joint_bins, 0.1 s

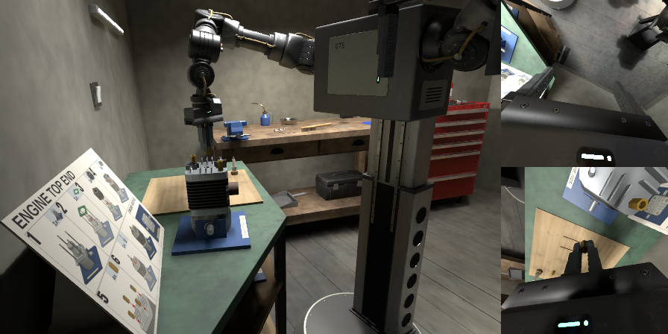R joints 111 28 -118 106 -68 13 -121, 519 -221 223, 0 0 -100, 96 28 0, 12. L joints -31 140 36 101 -74 39 136, 485 407 427, 0 0 -100, 0 100 0, 110. Torso joints 853. Base. Camera 848 605 425, -48 -83 -30, -86 51 -4

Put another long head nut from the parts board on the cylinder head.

132 118 131 124 127 134 112 0 128 128 128 128 128 128 128 255 128 128 128 128
